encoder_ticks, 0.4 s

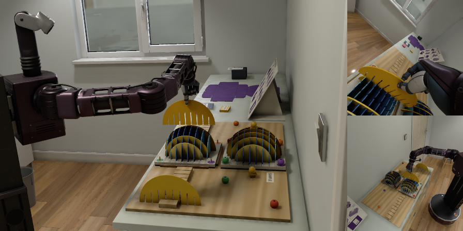R joints 90 42 -76 80 91 -65 -6, 604 -133 253, 3 3 -100, 72 69 4, 0, tips 17 34 104, 18 45 104, 5 33 54, -8 32 49, -18 32 46. Torso joints 689. Base. Camera -277 -1426 683, 51 81 -30, 84 -54 -6
3070,2521,1188,2960,3084,1307,1982,0,17,34,104,18,45,104,5,33,54,-8,32,49,-18,32,46,689,0,0,2048

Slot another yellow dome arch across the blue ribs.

3074,2508,1175,2950,3073,1289,1999,0,17,43,101,17,37,101,5,33,54,-8,32,49,-18,32,46,689,0,0,2048
